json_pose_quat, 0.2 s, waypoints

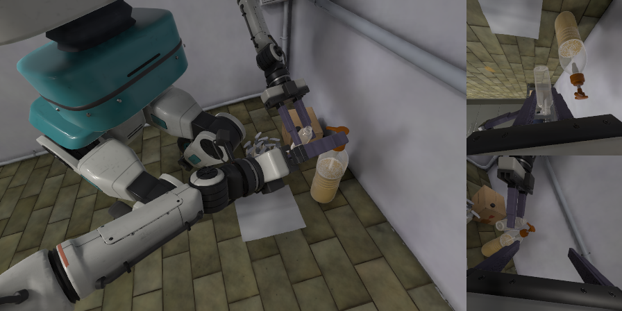R 439 109 452, 43 85 -29, 62 -4 78, 128. L 385 220 359, 65 -49 -59, 54 84 -9, 37. Camera 501 -226 833, -43 49 -76, 84 52 -15
{"right": {"position": [0.439, 0.109, 0.452], "rotation": [0.043, -0.412, -0.691, -0.593], "gripper": 0.128}, "left": {"position": [0.385, 0.220, 0.359], "rotation": [0.423, 0.232, 0.860, -0.168], "gripper": 0.037}}

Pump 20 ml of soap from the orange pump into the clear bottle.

{"right": {"position": [0.442, 0.148, 0.464], "rotation": [-0.012, -0.364, -0.721, -0.589]}, "left": {"position": [0.376, 0.250, 0.340], "rotation": [0.365, 0.228, 0.893, -0.131], "gripper": 0.033}}
